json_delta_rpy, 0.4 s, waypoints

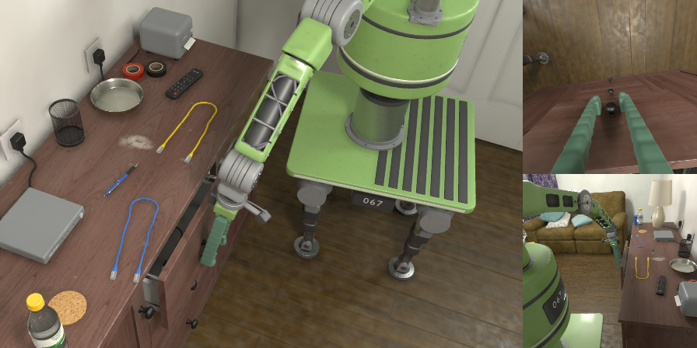R 402 659 70, 19 -3 -98, 13 99 0, 47. Camera 166 1529 1336, 10 -67 -74, -97 -22 7

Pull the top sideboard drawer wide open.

{"arm": {"position": {"x": 1.4, "y": 0.2, "z": -5.8}, "rotation": {"roll": 0.3, "pitch": -0.2, "yaw": 0.1}}}
